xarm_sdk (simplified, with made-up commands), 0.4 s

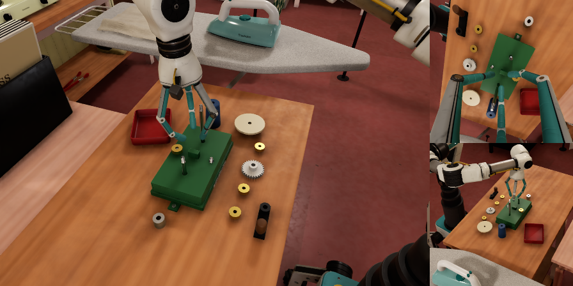R 556 -4 137, -7 -5 -100, 100 -5 -7, 35, tips 0 -24 199, 20 12 199, -20 12 200. Camera 286 424 598, 32 -64 -70, -90 -44 -1
arm.set_servo_cartesian([555.8, -3.9, 137.2, -176.0, 3.1, 87.4])
arm.set_gripper_position(168)
arm.move_thumb(0.0, -23.8, 199.4)
arm.move_index(20.4, 12.1, 199.4)
arm.move_middle(-20.5, 11.8, 199.5)

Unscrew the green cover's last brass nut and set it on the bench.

arm.set_servo_cartesian([609.6, -6.7, 94.6, -175.2, 3.5, 67.3])
arm.set_gripper_position(169)
arm.move_thumb(0.0, -22.9, 199.3)
arm.move_index(21.0, 12.6, 199.3)
arm.move_middle(-20.9, 11.5, 199.4)
